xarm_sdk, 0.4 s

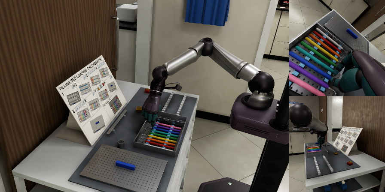R 471 306 911, 0 0 -100, -15 99 0, 1, tips 15 36 125, 16 58 126, 6 45 70, -10 41 61, -21 38 56. Base. Camera 58 1297 1646, 38 -79 -48, -89 -45 5
arm.set_servo_cartesian([471.0, 306.4, 910.9, 179.8, 0.1, -171.1])
arm.set_gripper_position(7)
arm.move_thumb(14.8, 35.6, 124.6)
arm.move_index(16.0, 58.2, 125.6)
arm.move_middle(6.3, 44.5, 70.4)
arm.move_ring(-9.6, 40.8, 61.4)
arm.move_little(-21.0, 38.3, 56.5)
base.move(0.0, 0.0, 0.0)

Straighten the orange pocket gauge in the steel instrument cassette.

arm.set_servo_cartesian([458.8, 326.5, 910.6, 179.8, 0.1, -171.1])
arm.move_thumb(14.7, 35.5, 124.6)
arm.move_index(16.0, 58.1, 125.6)
arm.move_middle(6.3, 44.4, 73.4)
arm.move_ring(-9.5, 40.7, 64.8)
arm.move_little(-21.0, 38.3, 58.5)
base.move(0.0, 0.1, 0.0)
